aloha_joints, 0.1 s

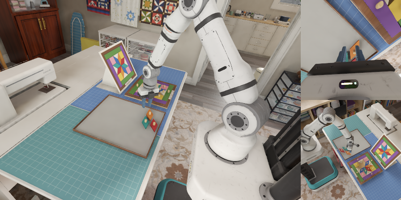R joints 31 41 118 -1 21 15, 456 -242 67, 1 -1 -100, -71 -71 0, 29. Torso joints 530. Base. Camera 270 488 662, 18 -78 -59, -94 -31 12
[0.545, 0.721, 2.051, -0.021, 0.358, 0.258, 0.26, 0.530, 0.000, 0.000, 0.000]

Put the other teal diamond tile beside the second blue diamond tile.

[0.476, 0.689, 2.165, 0.006, 0.285, 0.145, 0.26, 0.530, 0.000, 0.000, 0.000]
